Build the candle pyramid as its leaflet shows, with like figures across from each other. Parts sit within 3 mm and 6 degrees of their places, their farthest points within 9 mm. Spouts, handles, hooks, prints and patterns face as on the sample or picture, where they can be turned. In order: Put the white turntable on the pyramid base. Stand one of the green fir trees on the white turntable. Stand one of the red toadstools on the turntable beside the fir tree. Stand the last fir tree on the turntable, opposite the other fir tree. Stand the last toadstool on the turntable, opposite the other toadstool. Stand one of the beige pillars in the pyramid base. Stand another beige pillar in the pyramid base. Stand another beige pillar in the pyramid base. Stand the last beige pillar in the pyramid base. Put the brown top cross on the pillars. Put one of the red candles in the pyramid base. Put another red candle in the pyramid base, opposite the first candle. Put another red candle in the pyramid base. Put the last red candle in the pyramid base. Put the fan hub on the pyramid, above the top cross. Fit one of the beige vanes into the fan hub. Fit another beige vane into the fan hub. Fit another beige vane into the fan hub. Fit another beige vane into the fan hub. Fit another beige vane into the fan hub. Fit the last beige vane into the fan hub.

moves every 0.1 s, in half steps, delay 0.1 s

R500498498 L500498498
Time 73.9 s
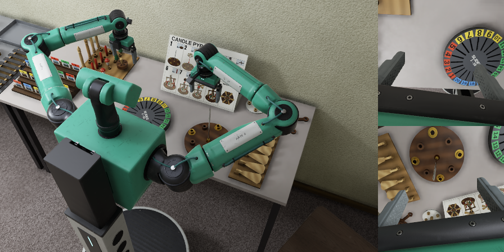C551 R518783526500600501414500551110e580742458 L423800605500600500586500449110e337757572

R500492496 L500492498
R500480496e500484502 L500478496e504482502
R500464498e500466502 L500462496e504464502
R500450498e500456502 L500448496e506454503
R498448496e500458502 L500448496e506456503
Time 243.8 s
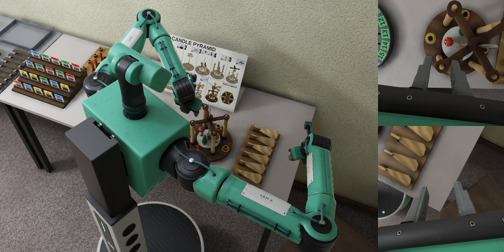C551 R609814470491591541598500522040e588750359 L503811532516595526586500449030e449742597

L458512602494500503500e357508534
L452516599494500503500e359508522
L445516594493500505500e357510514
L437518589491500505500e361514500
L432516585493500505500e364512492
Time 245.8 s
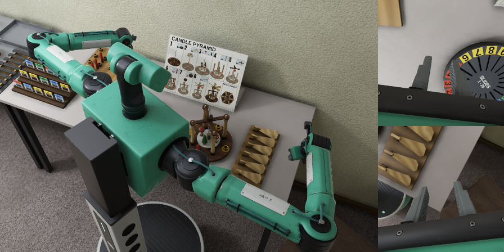C551 R609814470491591541598500522040e589750359 L422828611499600498586500449030e343754570

L409514560493500505500e489504487
L409514560493500505500e493502491
L409512560493500505500e498500498
L409512560493500505500
L409514558493500505500
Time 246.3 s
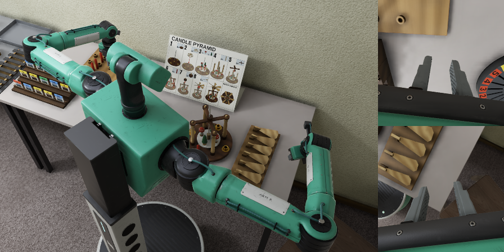C551 R609814470491591541598500522040e589750359 L398832628495599491586499449030e339755566

L409514560493500505500
L409514560493500505500
L411512558493500505500
L420512551495500506500
L433512543497500506500
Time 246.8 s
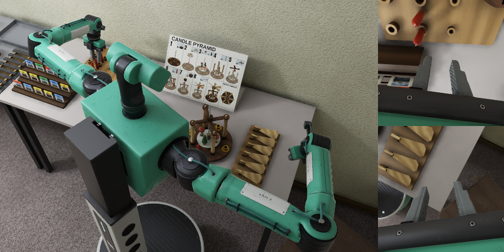C551 R609814470491591541598500522040e589750359 L374836644492598484586499449030e344754570

L459520525498500504500
L483524510
L496516502
hold
L500498498
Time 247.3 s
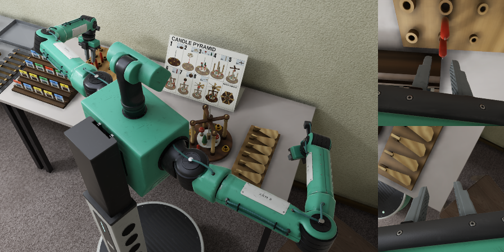C551 R609814470491591541598500522040e589750359 L366842649490598482586500449030e349754576

hold
L500500498
L500512498
L502526498
L502538498
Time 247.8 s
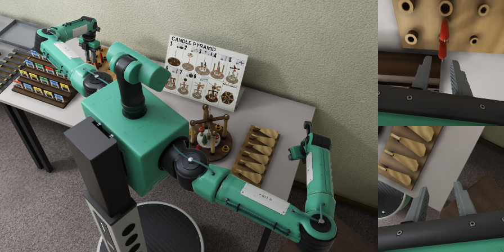C551 R609814470491591541598500522040e589750359 L366845650490598482586500449030e350754577

L502542498
L500534498
L498518498
L498506498
hold
